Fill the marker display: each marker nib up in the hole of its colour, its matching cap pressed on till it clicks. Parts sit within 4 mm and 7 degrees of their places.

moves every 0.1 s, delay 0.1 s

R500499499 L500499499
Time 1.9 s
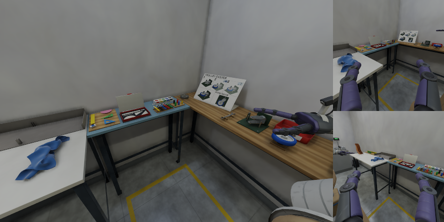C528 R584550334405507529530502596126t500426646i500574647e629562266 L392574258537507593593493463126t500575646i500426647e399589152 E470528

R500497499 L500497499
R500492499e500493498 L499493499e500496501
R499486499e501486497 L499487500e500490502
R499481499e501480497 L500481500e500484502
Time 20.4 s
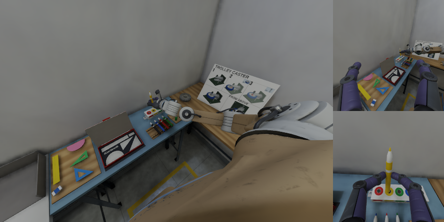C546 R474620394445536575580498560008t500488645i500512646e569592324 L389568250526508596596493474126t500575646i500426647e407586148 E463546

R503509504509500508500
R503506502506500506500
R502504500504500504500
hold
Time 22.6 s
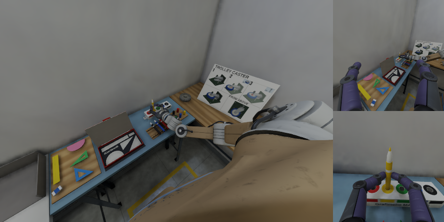C546 R475638397441517579580499560008t500488645i500512646e558601315 L389568250526508596596493474126t500575646i500426647e407586148 E463546

Rt500504499i500494498
R501500500t500499500i500501500
Rt500497500i500503500
Rt500496500i500503500
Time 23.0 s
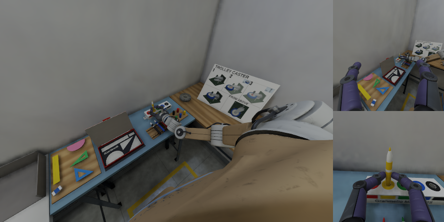C546 R475640396441517579580499560010t500487646i500513647e557601315 L389568250526508596596493474126t500575646i500426647e407586148 E463546

hold
Ri500502500
Rt500499500i500502500
hold
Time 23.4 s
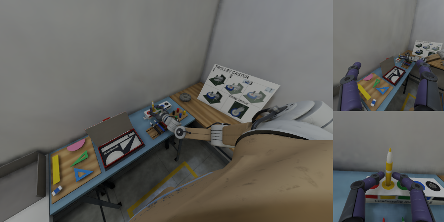C546 R475640397441517579580499560017t500483646i500516647e557601315 L389568250526507596596493474126t500575646i500426647e407586148 E463546

Rt500499500
hold
hold
R504496496498500498500
R507493491494501495500
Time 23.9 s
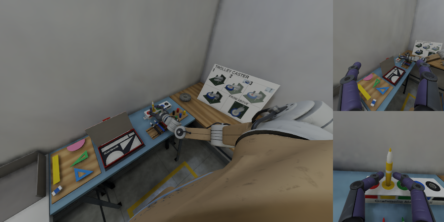C546 R475640396441517579580499560020t500482646i500518647e557601315 L389568250526507596596493474126t500575646i500426647e407586148 E463546

R509490485490501491500e527490509
R509488481488501489500e526487511
R508486479487501488500
R506487477486501488500
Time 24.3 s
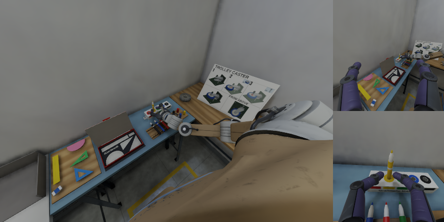C546 R478636389447539576581497558020t500482646i500518647e569597318 L389568250526507596596493474126t500575646i500426647e407586148 E463546

R504488476486500487500
R502489477486500487500
R500490477486501487500
R499490477486501487500
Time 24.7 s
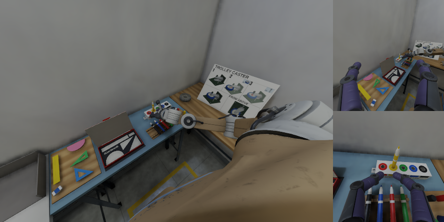C546 R479633378457562566581494559020t500482646i500518647e570595320 L389568250526507596596493474126t500575646i500426647e407586148 E463546

R498491479486501487500
R499494480486502486500e441529464
R499499480485502486500e432524461
R498502480485502487500e435511470
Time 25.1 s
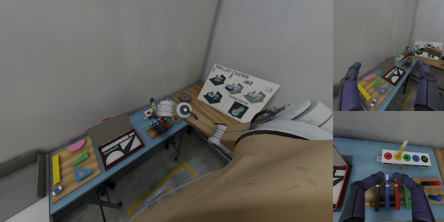C546 R479631371470578555580490559020t500482646i500518647e556602312 L389568250526508596596493474126t500575646i500426647e407586148 E463546

R497503483485502487500e445499484
R496505484485501486500
R496507486485501486500
R496509489486501487500
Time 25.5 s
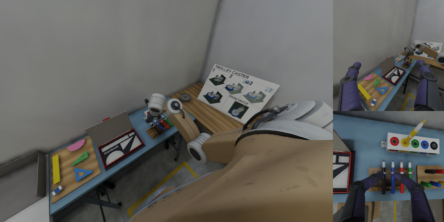C546 R478633364487592537579487560020t500482646i500518647e534604304 L389568250526508596596493474126t500575646i500426647e408586148 E463546

R498510492487501488500
R499512495487501489500
R500511497490501491500
R501510499492501492500
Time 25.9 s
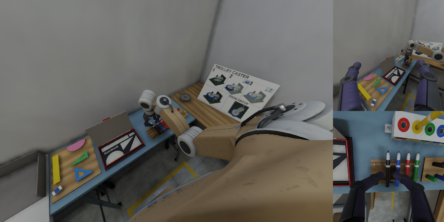C546 R478638361504598519578485561020t500482646i500518647e524598307 L389568250526508596596493474126t500575646i500426647e408586148 E463546

R502507500495501495500
R502504500497500497500
R501501499498500499500
hold
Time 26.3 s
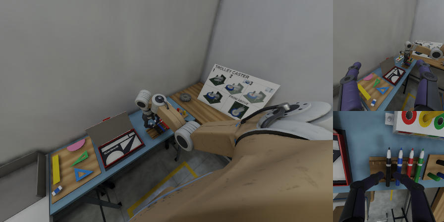C546 R478641360511599512577484562020t500482646i500518647e521595311 L389568250526508596596493474126t500575646i500426647e408586148 E463546

hold
hold
hold
R501503501498500498500
R501506502496501496500
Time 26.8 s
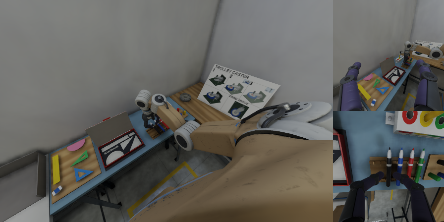C546 R478642360511599511577484562020t500482646i500518647e521594312 L389568250526507596596493474126t500575646i500426647e408586148 E463546

R501508502494501495500
R502509502493501496500
R502510502494501496500
R503510502495501496500
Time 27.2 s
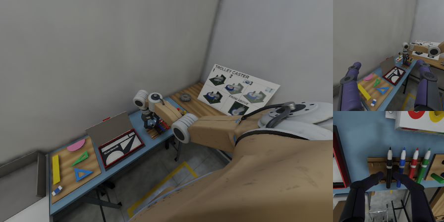C546 R478646361518598502577485562020t500482646i500518647e518589316 L389568250526508596596493474126t500575646i500426647e408586148 E463546

R503508501
R503507501499500499500t500505500i500495500
R502504500
R502501500t500505500i500495500
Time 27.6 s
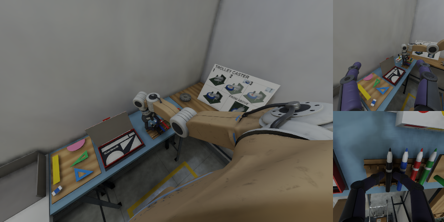C546 R479650361522597498576484562015t500484646i500516647e517585320 L389568250526507596596493474126t500575646i500426647e408586148 E463546

Rt500505500i500495500
Rt500503499i500495498
Rt500508496i500487494
R501498499500500501500t500513493i500479489
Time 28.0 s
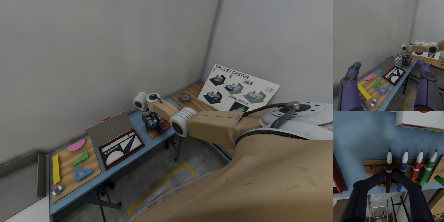C546 R479650362522598498577484562010t500487646i500513647e517584320 L389568250526507596596493474126t500575646i500426647e408586148 E463546

R500490498502500502500t500514493i500478489
R499482496504499504500t500514494
R500478495506498505500
R501478496508498506500
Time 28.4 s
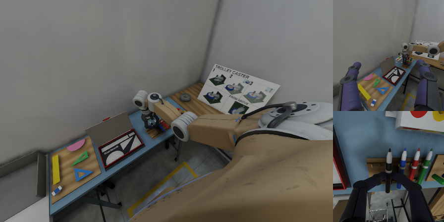C546 R478646361518598502577485562008t500488645i500512646e518588317 L389568250526507596596493474126t500575646i500426647e408586148 E463546

R501483497507499505500
R501488498505499504500
R501493499
hold
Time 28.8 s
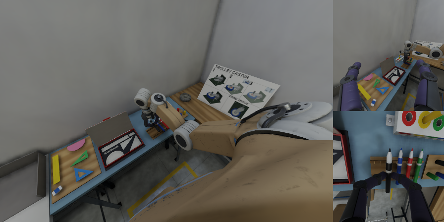C546 R477639360511599512577484562008t500488645i500512646e520594312 L389568250526507596596493474126t500575646i500426647e408586148 E463546

hold
hold
R501492499503500503500
R502485500506500506500
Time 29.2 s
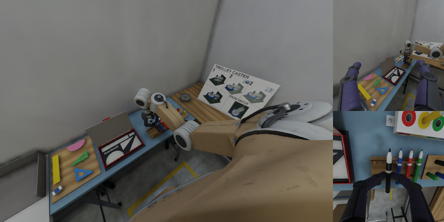C546 R477638360510599513577484562008t500488645i500512646e521595310 L389568250526508596596493474126t500575646i500426647e408586148 E463546

R504479503509500509500e504509488
R506476508512499511500e506509488
R508476514513499512500e511510491
R510477519513499512500e515509495
